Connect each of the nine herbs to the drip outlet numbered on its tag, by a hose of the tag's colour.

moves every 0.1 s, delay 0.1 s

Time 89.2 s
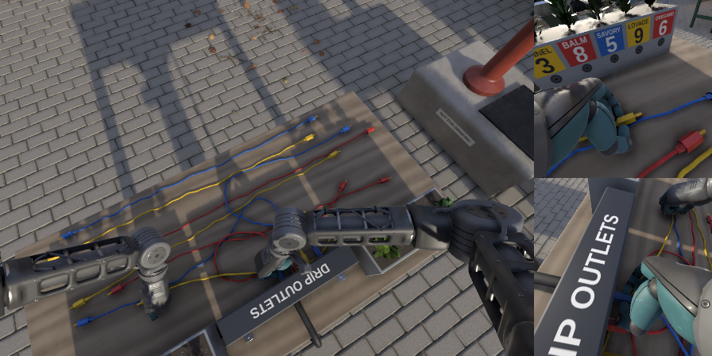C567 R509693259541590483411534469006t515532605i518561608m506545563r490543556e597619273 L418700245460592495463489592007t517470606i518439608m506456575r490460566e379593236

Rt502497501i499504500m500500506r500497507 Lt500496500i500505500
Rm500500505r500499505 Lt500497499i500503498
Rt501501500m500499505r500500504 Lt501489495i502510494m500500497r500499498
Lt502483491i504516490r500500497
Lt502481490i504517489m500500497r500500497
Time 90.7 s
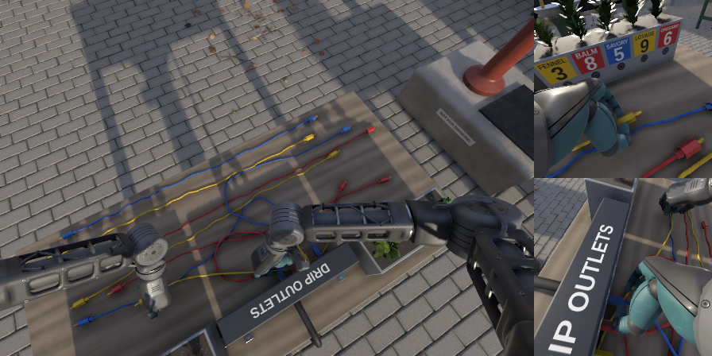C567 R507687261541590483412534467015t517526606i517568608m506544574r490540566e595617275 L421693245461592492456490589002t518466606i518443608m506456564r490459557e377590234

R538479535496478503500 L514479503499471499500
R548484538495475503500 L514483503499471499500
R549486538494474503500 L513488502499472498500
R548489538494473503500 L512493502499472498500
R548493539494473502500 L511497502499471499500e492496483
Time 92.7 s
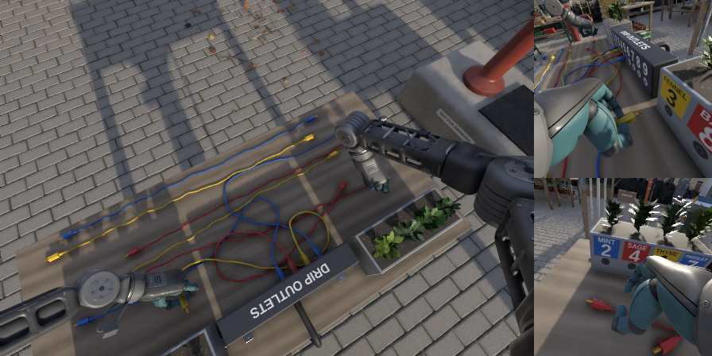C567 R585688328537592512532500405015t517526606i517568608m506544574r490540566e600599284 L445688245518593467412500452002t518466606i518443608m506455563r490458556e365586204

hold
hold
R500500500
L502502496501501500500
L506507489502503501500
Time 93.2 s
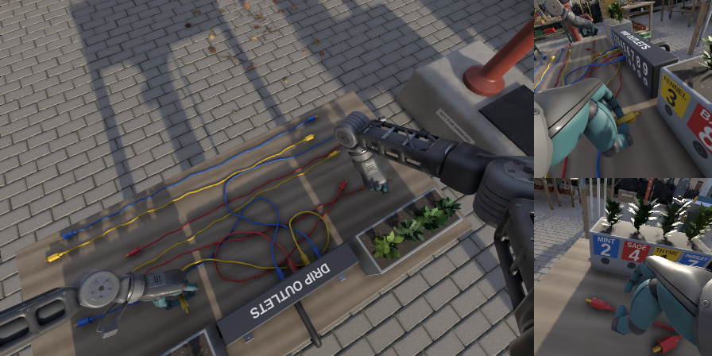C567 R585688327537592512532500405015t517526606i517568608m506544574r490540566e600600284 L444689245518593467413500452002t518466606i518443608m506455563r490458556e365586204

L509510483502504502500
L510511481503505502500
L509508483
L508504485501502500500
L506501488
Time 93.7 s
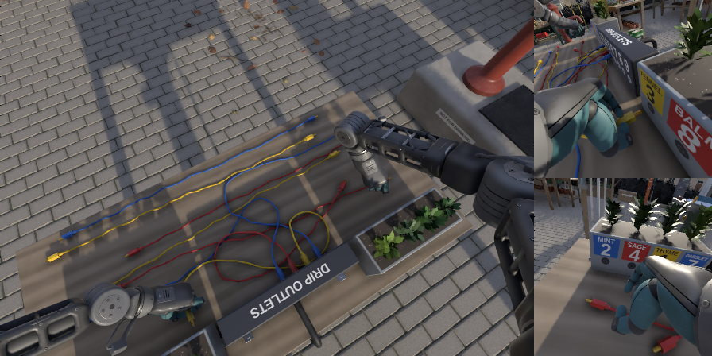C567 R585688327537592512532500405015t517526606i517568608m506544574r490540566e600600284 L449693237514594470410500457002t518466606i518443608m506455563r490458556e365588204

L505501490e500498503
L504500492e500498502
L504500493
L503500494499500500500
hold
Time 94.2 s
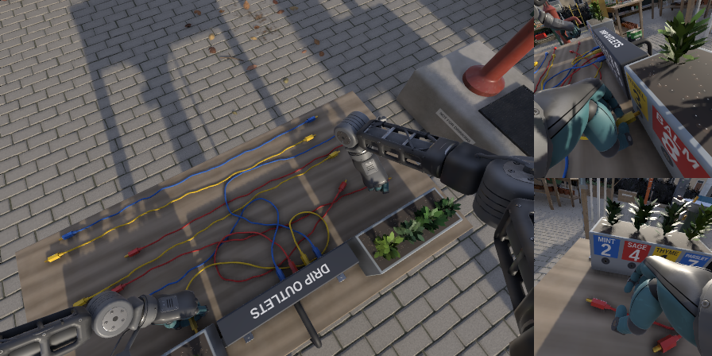C567 R585689328537592513532500405015t517526606i517568608m506544574r490540566e600600284 L451693233514594470409500458002t518466606i518443608m506455563r490458556e366588204

L501500496499501500500
hold
L501501496
L501500494499499500500t503475484i506524482r500499500
L502499490499496500500t503474482i506525480
L504499487499494500500
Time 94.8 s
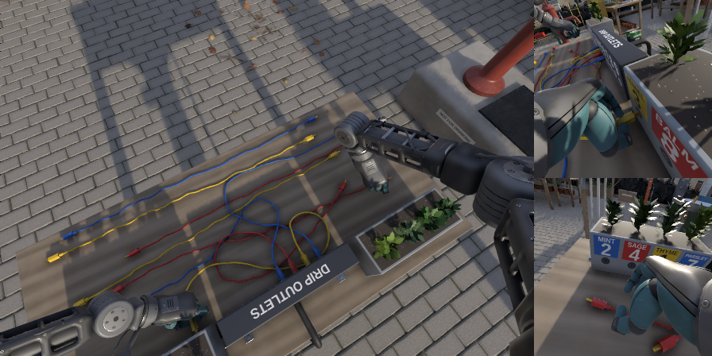C567 R585689328537592513532500405015t517526606i517568608m506544574r490540566e600600284 L451693232514594470409499457002t518466606i518442608m506455563r490458556e366588204

L505499486498495500500
L505500484498496499500
L506501480497495499500e499502488
L507501477497495499500e499502487
L507500478497497500500
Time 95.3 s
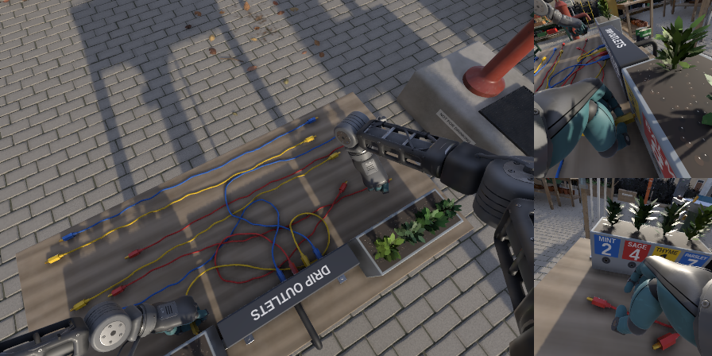C566 R585688328537592513532500405015t517526606i517568608m506544574r490540566e600600283 L452693230517594471414500449001t515464605i518441609m506455563r490457556e365587200

L506500479497499500500
L504502482
L504503481497500499500
L505504481
L506503481498500500500
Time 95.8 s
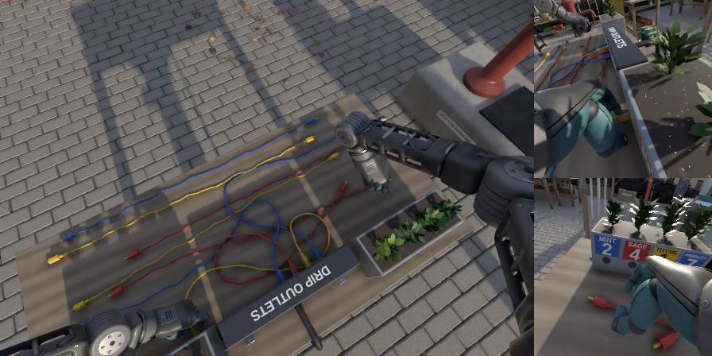C566 R585688328537592513532500405015t517526606i517568608m506544574r490540566e600600283 L452693228518594470416499445000t513463604i518441608m506455563r490457556e365587198

L507502480498500500500
L507501480
hold
hold
R512510498500499500500 L502501494499500500500
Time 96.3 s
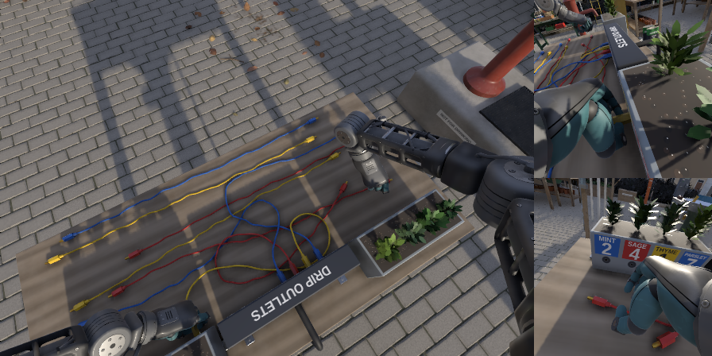C566 R585688328537592513532500405015t517526606i517568608m506544574r490540566e600600283 L453693228518594470417499444000t512463604i518440608m506455563r490457556e365587198

R522518502500498500500 L497500505
R525523502499497500500 L497500506500500500500
R519521504 L497500505
R510519504500498500500
R506517502 L498499504501500500500
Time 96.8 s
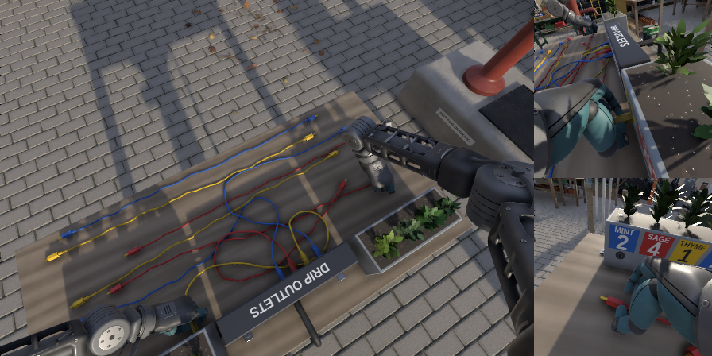C567 R594697330537592513535500406015t517526606i517568608m506544574r490540566e598602283 L452693230519593469417498444000t515463605i519441608m506455563r490457556e365587200

R501513502 L498499504
R500509501
hold
R499503501
Rt500500501i500498500
Rt500503500i500496499m500500498r500500498 L498499504
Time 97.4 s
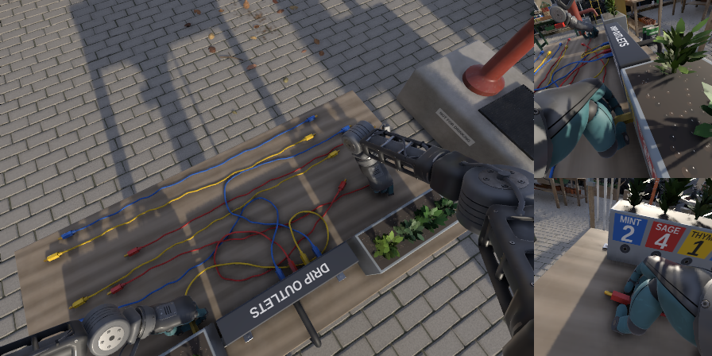C567 R595701330537592514535500406014t517527605i517568607m506544574r490540566e595605283 L452693230518594470417498444000t515464605i519441608m506455563r490457556e365587199

Rt500507498i501492497m500500497r500500497 Lt504481488i504521486
R500501500t501513496i502488495m500500497r500500497 L498499503t501493496i501508496
R501499500t502516494i503486494m500500497r500500497 Lt500501500i500499500
R500498500t501511496i502490496m500500497r500500497 L499499502t501503501i500497500
Rt501507498i501493499m500500497r500500497 Lt501505500i500496499
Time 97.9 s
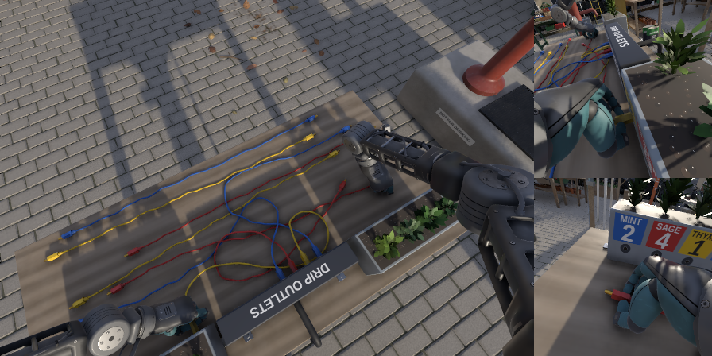C567 R595701330537592514535500407003t518534604i519561605m507544570r490540562e596605283 L452692230518594470417498444002t515465605i518439609m506455563r490457556e365587199

R499499501t500503499i499496500m500500497r500501497 L500500500t501510502i499492499m500501505r500502504
Ri500496499m500500497r500501497 Li499494499m500502507r500503506
Rt501507497i501492497m500500497 Lt501504501i499497500m500501507r500502507
Rm500500497r500501498 Lm500500506r500501505
Rm500501498 Lt501499499r500500504
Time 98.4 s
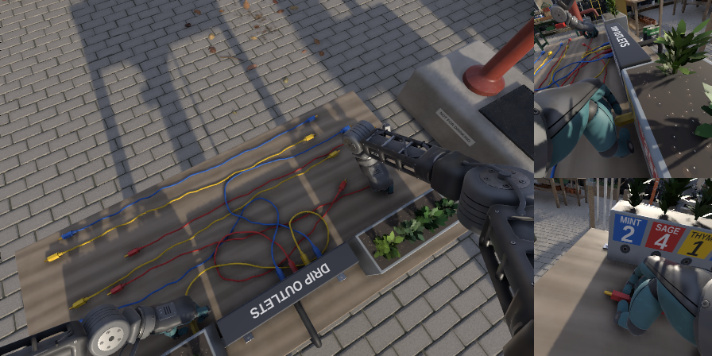C567 R595701330537592514535500406003t518534605i518560607m507544565r490541557e596605283 L452692230519594470417498444015t516474607i517432608m506457571r490460563e365587199

Rt501508497i502492497r500501499
R499499500i501493497m500501499r500501499 L500498501m500500501
R497489499i501492497 L498491503
R493478496500502500500t501507497 L495483506
R480467488502508501500e518482500 L490474510500504500500
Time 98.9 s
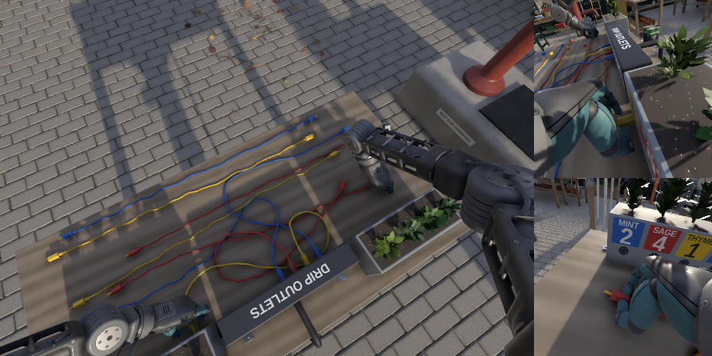C567 R594698330537592514535500406003t518535606i518560607m507545563r490543556e597604283 L451690230518594470417498444014t517474606i517432608m506457574r490460566e364586198

R466462480503513501500 L485470511500509500500
R458459475504516501500t500508496i501492495 L478474509500516500500
R456459473504518501500t500509496i501491495 L473481504499523499500
R455460472504519501500t500511495i502490494m500500501r500500501 L471486502499527499500
R453463472504520501500i502489494 L470487502499528499500
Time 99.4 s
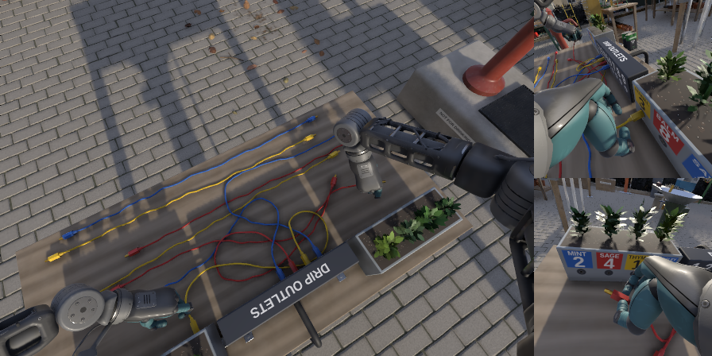C567 R576679319538592511511507401003t518535606i518559607m507545563r490543555e606597282 L441678234510594466406498466014t517474606i517432608m506457574r490460566e363580193

R449471469504521500500t501512494e501497501 L469490502499528499500
R447479467504522500500t501513494i503488493m500500501r500499501e496500503 L469493502499528499500
R444488466504522499500t501513493i503487492 L470496501499527500500
R443495466505523499500i502486492 L469498501499527500500
R443501466505523499500t501514492i500486491 L469500501499528500500
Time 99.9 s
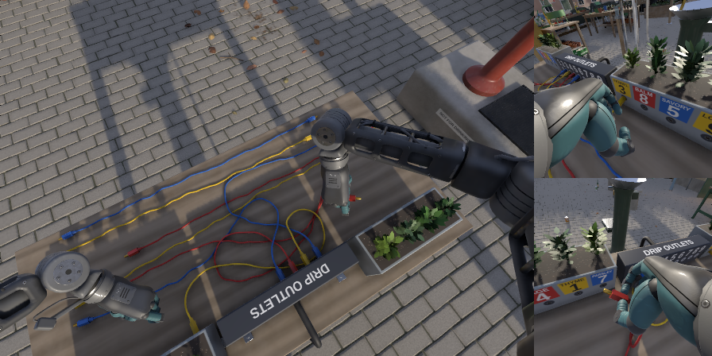C567 R549667303542591504475515404002t518535606i523560608m507545564r490542557e606596282 L425674235494593464401499514014t517474606i517432608m506457574r490460566e363579198

R446502467505523499500 L469500501499528500500
R451505470504521499500t502515491i500484490 L470502501499527500500e502500517
R456508474504518499500 L470506500499527500500
R462512477503515499500e483511502 L470510500499527501500
R467513480503514499500t501513493i503486492m500500499r500501499e484509502 L470515500499527501500
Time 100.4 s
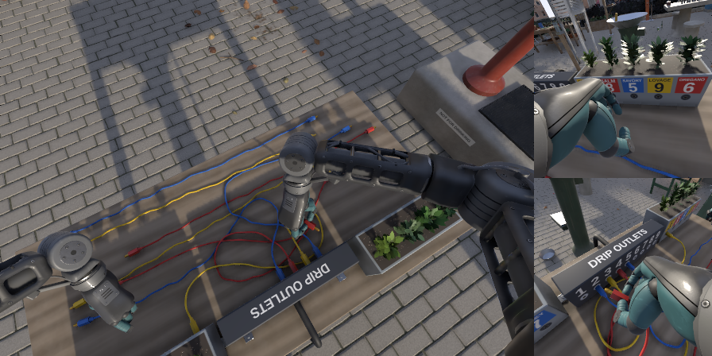C567 R524669287544590496444524421002t518535606i518560608m507545564r490542557e597604283 L408676235477593470419500559014t517474606i517432608m506457574r490460566e364580205

R472513483502512499500t501510495i502489494 L470519500499528500500
R475513485502510499500t500507496i502491495m500500498r500501499 L469521500500528500500
R477514486501509499500m500500499 L469522500500527500500
R478514487502509499500 L471521499500525501500
R477514487502509499500 L482514499500517501500
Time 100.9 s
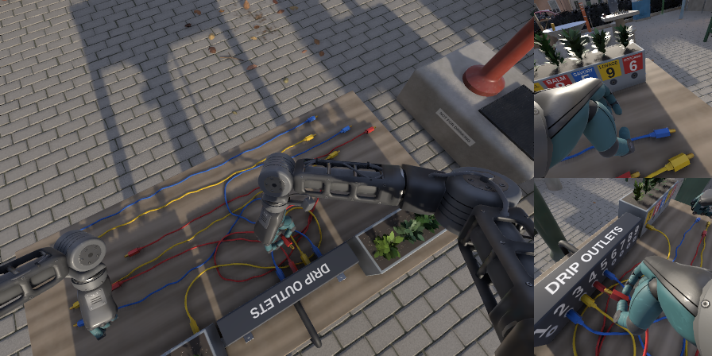C567 R510676279546588490431528434003t518534606i519560608m507545562r490543556e589609284 L392686236465592483456500590014t517474606i517432608m506457574r490460566e366584212

R477513487502509499500 L493505500
R477514487501509499500 L499500500500501500500
R478514487501509499500
R478514486502509499500
R479515486502509499500
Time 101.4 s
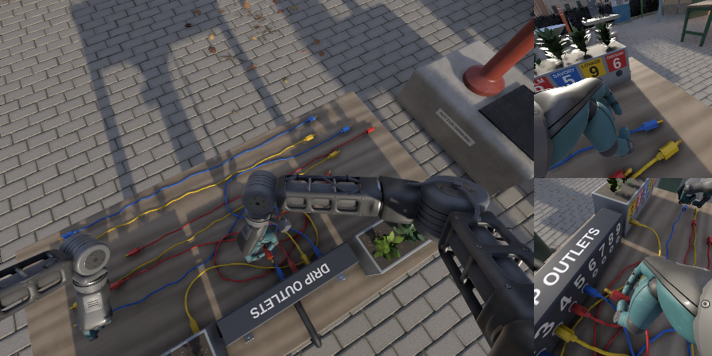C567 R499683272546588485422532447003t518534606i519560608m507545562r490543556e581615282 L389688236463592487466500594014t517474606i517432608m506457574r490460566e367585213

R485517485501507499500
R493518486501505500500
R499513491
hold
R500501500
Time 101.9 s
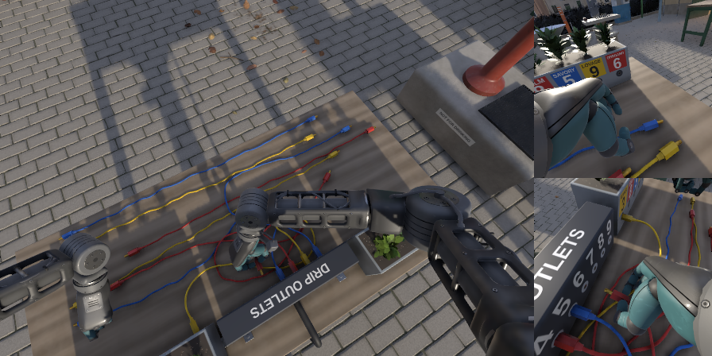C567 R493690266545587483417534455003t518534606i519560608m507545562r490543556e577619279 L389688236463592487466500594014t517474606i517432608m506457574r490460566e367585213

hold
hold
R505504492501496500500
R509508485502492500500
R511507482502493501500e506500499
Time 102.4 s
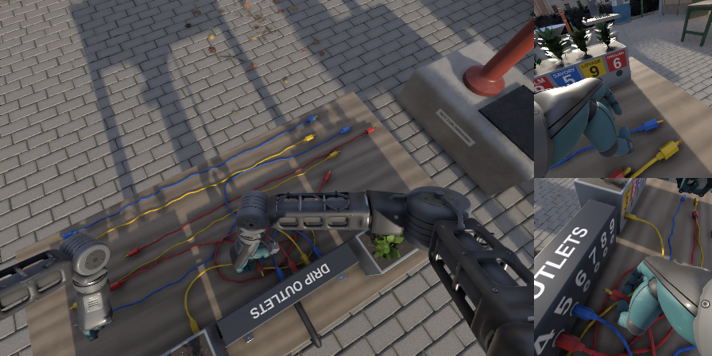C567 R495692264546588485419534452003t518534606i519560608m507545562r490543556e577620279 L389688236463592487466500594014t517474606i517432608m506457574r490460566e367585213

R509503485
R507500490
R505500491
R504501492499500499500
R504501493
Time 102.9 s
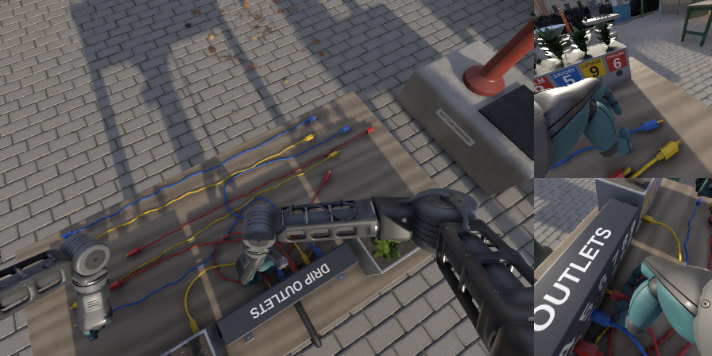C567 R498693258546588488421534449003t518534606i519560608m507545562r490543556e581620278 L389688236463592487466500594014t517474606i517432608m506457574r490460566e367585213

R503500495t501508497i502490494
Rt501510496i502488493
Rt502512494i503487491
Rt502514493i503486490
Rt502516492i501483488
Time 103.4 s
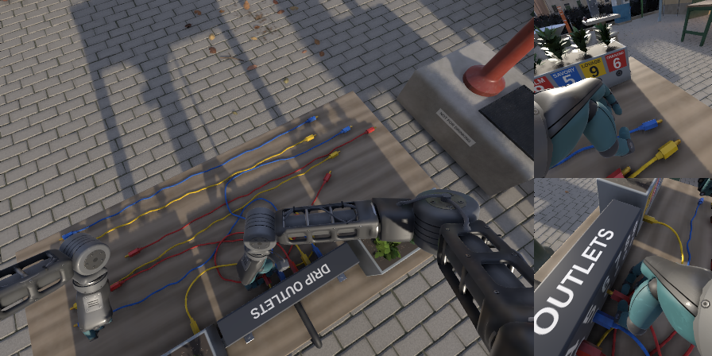C567 R499693257546588488421534449003t518534606i524560608m507545562r490543556e581620278 L389688236463592487466500594014t517474606i517432608m506457574r490460566e367585213

R503500497t503517491i498481487
Ri502482488
R502499498500501500500t506525484i505478483
R503498495501504501500t507527482i506477482
R505498493501505501500
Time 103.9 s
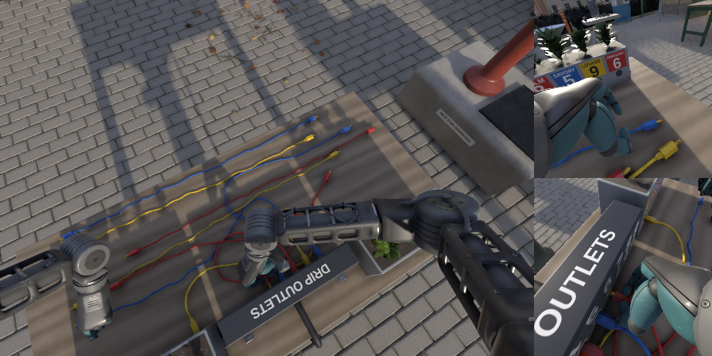C567 R499693256546588487420535450003t515534607i518559607m507545562r490543556e582620278 L389688236463592487466500594014t517474606i517432608m506457574r490460566e367585213

R506499491500504500500t507527481
R508500488500504500500
R511500484500505500500
R511501485500505500500
R512503485
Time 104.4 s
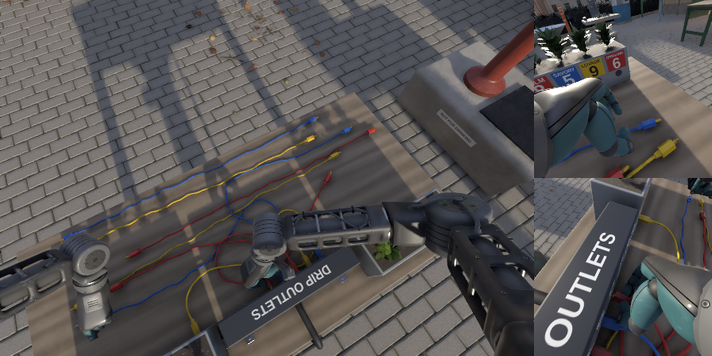C566 R501692255543589486415534459002t514535607i518560607m507545562r490543556e587620276 L388688236463592487466499594014t517474606i517432608m506457574r490460566e367585212

R511503485498501499500
R511502484498500498500
R511501483
R510501483499500499500
R509502484
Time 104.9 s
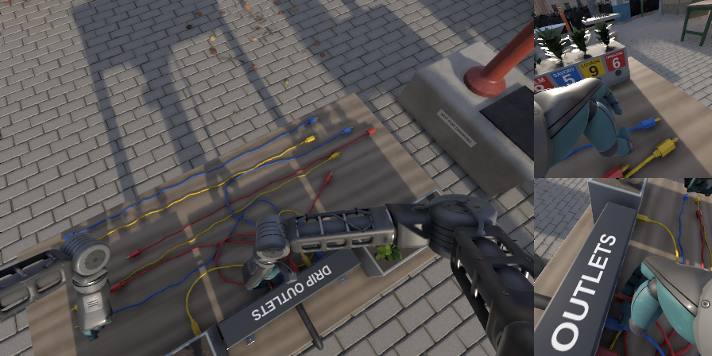C566 R501692254543589485414535462002t513536606i518561607m507545562r490543556e588621275 L388688237463592487466499594014t517474606i517432608m506457574r490460566e367585212

R509504484
hold
R509504485
hold
hold
R511503484498501499500
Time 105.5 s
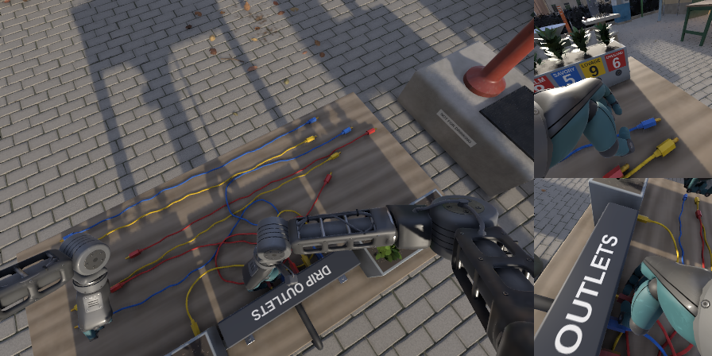C566 R501692253542589485414534463002t513536606i518561607m507545562r490543556e589621275 L388688237463592487466499594014t517474606i517432608m506457574r490460566e367585212

R513503482499502499500
R513502482t509525482i506475482
R511501483498500498500
R510501483
R508501484
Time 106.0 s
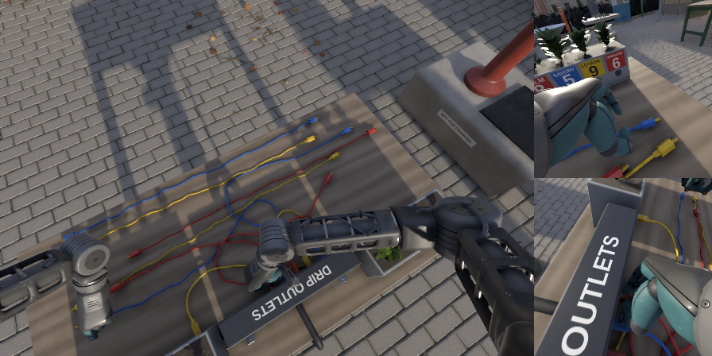C566 R502692252542589483413535466001t512538606i518562608m507545562r490543556e591621274 L388688237463592487466499594014t517474606i517432608m506457574r490460566e367585212

R507503484
R507504485
hold
hold
hold
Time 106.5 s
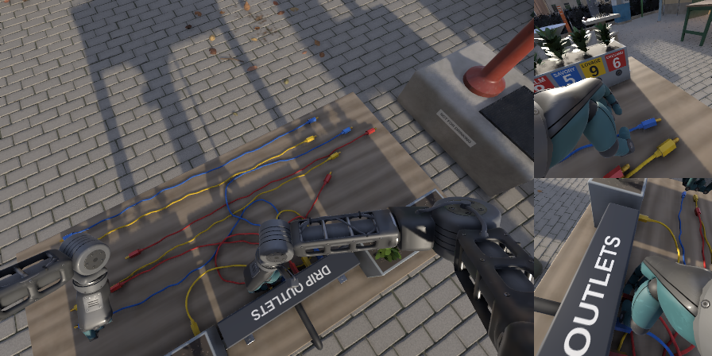C566 R502692252542589483413535466000t512538605i518562609m507545562r490543556e590621274 L388688237463592487466499594014t517474606i517432608m506457574r490460566e367585212

R503501494499499500500t507517489i505478487
R499500500t503506497i502492496
R498500502499496499500t500499500i500501500
R498500504498493499500t500496501i500503499
R495502508498493499500t499496500i499504500
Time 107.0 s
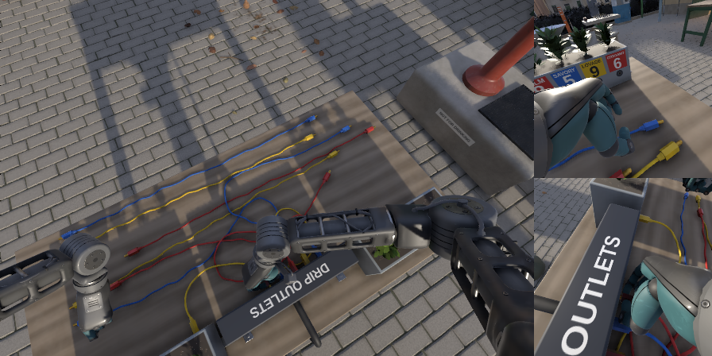C567 R502692253544588483414535462002t513537605i518563609m507545562r490543556e588621275 L389688236463592487466500594014t517474606i517432608m506457574r490460566e366585213

R491503513498495500500
R489503515499497500500
R489503515499497500500
R493502510
Rt502498501i500499500m500499505r500498504
